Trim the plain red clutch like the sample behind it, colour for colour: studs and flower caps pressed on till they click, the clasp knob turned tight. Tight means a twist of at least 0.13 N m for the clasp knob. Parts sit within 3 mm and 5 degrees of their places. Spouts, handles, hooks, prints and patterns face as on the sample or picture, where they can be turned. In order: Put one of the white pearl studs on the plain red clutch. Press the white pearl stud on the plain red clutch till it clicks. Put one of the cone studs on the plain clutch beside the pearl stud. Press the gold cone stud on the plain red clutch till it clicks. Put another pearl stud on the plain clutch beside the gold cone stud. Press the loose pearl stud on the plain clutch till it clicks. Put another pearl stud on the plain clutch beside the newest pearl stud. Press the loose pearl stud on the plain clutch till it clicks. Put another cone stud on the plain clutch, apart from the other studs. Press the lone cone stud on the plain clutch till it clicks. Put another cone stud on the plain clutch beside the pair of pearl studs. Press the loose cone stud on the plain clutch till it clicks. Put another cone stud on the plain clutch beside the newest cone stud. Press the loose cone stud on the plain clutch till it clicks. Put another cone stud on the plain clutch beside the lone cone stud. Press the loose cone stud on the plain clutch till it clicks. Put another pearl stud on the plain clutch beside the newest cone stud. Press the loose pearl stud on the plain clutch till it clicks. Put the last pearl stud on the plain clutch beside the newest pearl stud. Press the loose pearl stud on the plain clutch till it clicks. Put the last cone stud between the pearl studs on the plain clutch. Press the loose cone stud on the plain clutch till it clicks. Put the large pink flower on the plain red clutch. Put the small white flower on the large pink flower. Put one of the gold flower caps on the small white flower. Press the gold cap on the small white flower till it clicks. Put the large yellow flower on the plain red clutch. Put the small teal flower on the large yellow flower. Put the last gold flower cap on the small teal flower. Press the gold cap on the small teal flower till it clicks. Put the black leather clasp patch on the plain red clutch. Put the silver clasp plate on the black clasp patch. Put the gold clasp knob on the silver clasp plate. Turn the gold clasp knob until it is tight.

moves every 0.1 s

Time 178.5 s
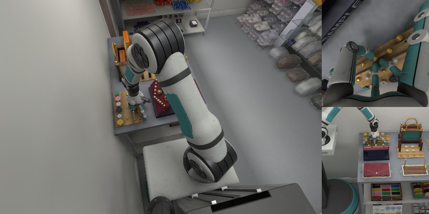C560 R463699367500600500403500474018t500483632i613463630m510514633r490514633l387463629e501553322 E488560

Rt500505500m497496500r503496500
Rm497496500r503496500
Rt500505500m497496499r503496499
Rt500505500m497496499r503496499
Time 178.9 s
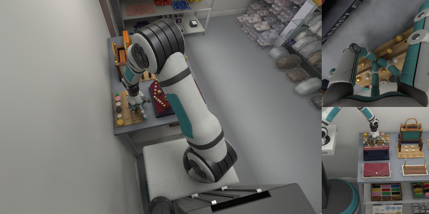C560 R463699367500600500403500474008t500488633i613463630m507509633r493510633l387463629e501553322 E488560

Rt500503500m497496500r502498500
Rt500501499m499500499r501499499
Rt500503497i499500501m498498497r502498497l502501502
Ri496501503l506502505
